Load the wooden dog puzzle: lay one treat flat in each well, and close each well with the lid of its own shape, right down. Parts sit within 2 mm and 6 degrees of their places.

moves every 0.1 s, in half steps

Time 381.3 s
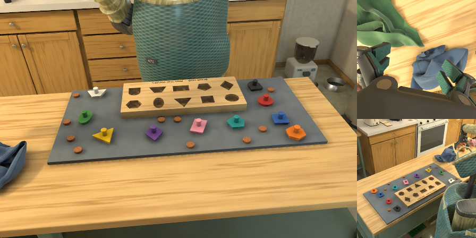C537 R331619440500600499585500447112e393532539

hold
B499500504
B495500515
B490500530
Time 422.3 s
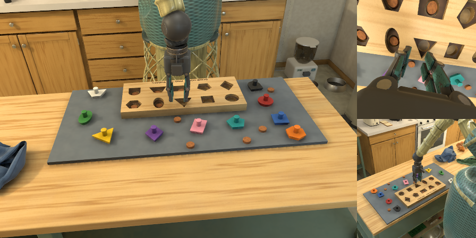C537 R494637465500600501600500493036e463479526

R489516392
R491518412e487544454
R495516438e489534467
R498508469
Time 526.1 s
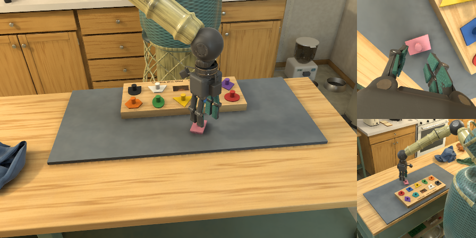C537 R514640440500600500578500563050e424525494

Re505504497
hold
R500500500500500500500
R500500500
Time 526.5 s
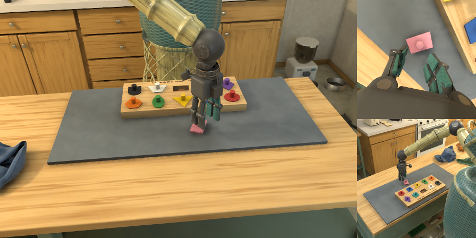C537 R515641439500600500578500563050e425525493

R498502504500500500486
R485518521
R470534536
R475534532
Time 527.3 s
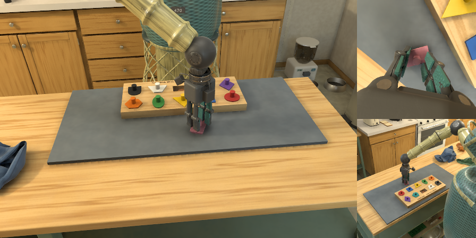C537 R510648445500600500578500563036e422525494

R501500502500500500474
R501500502
hold
hold
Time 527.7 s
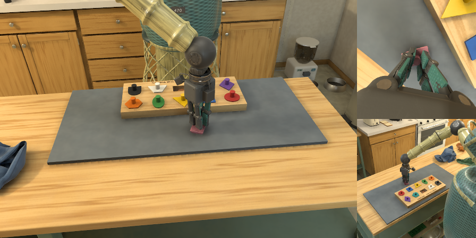C537 R510648445500600500578500563015e422525494

hold
hold
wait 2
R499482503
R499464505500504500500e488480512
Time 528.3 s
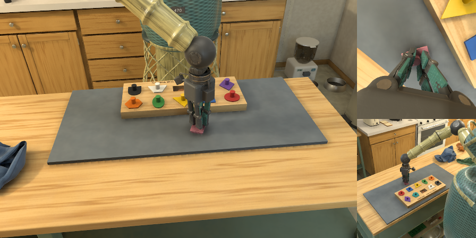C537 R510647445500600500578500563014e421524494

R496448516500518500500e485466518
R492444530500532500500e489452525
R491448543500538500500e491442531
R489456551500538500500e491444531
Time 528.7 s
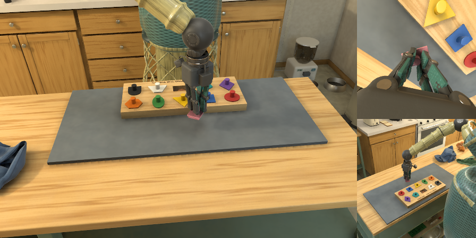C537 R509636451500600499589500546014e419515499

R487464557501538502500e492446533
R485472560503538501500
R484480563502538499500
R485484565500538500500
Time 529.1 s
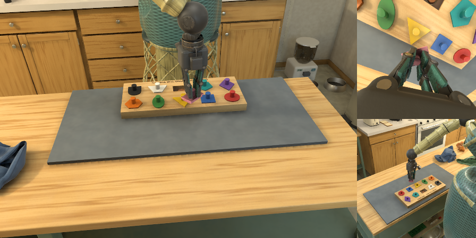C537 R505630464500600499598500519014e417503507

R485490568501538502500e503452533
R485494568503538501500e502458531
R484500566502538499500e507460531
R485504568500538500500e514458531
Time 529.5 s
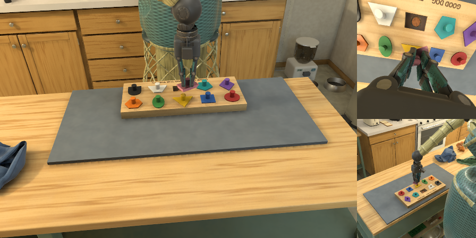C537 R502628478500600500600500490014e418492515

R485510568500538500500
R487518564502538499500
R487528559503538501500
R487536552501536502500e548478513
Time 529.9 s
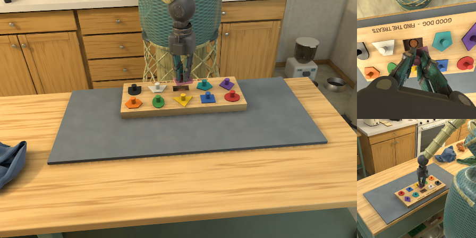C537 R499632492500600500593500462014e425484520

R493536535500526500500
R496530516500516500500
R499516505500508500500
hold
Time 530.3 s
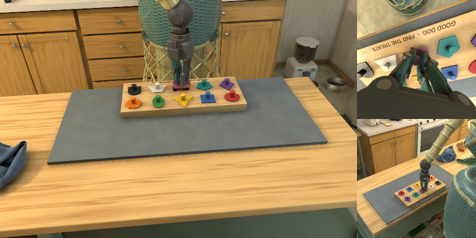C537 R497639497500600500586500450014e432483521

R502500499500500500500
hold
hold
R499502498
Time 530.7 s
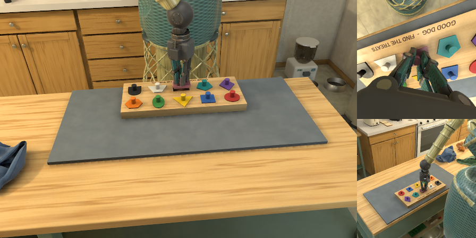C537 R498639497500600500586500450014e432483520

R498504497
R498506497
R499508498
R500510500
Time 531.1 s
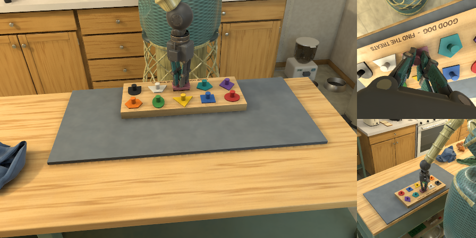C537 R497640496500600500586500450014e433484520

R500510500
R500510500
R500510500
R500510500
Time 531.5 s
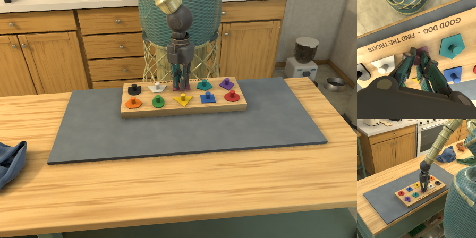C537 R497642496500600500586500450014e435485519

R501508502
R500500500
hold
hold
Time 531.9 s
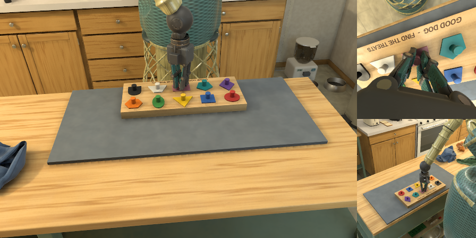C537 R497643496500600500586500450014e435485519

hold
R501500502
hold
R501500502500500500522
hold
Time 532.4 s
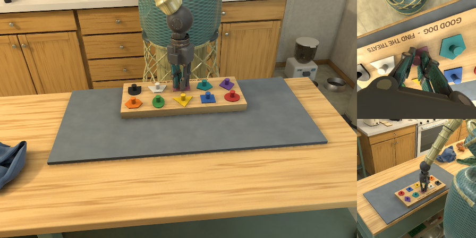C537 R497643496500600500586500450026e435485519

hold
hold
hold
hold
R500476500
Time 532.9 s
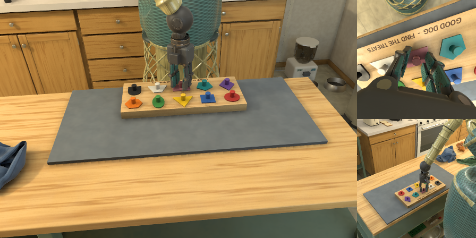C537 R497642496500600500586500450036e435485519

R500450500500500500540
R498420501500500500540e443472537
R500402500500500500540e432468546
R499392498500500500532e431466553
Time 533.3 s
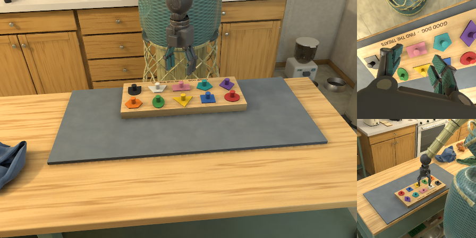C537 R497624496500600500586500450078e425478527

R500396500e440470552
R502414499e453478542
R502440499e470486527
R500470500
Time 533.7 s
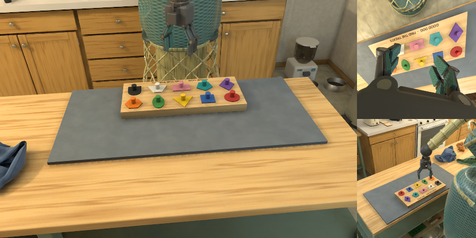C537 R497608496500600500586500450080e415473536

hold
hold
hold
hold
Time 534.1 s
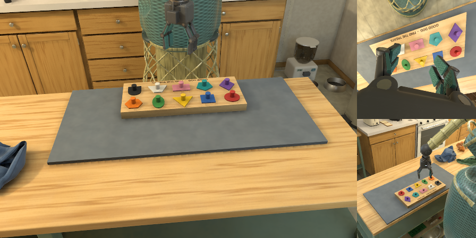C537 R497608496500600500586500450080e414473536

hold
hold
hold
hold
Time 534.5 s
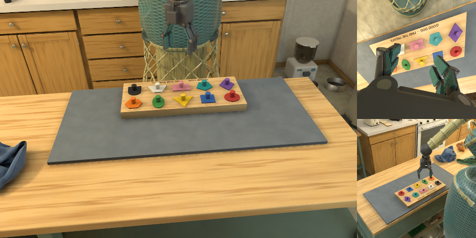C537 R497608496500600500586500450080e414473536

done
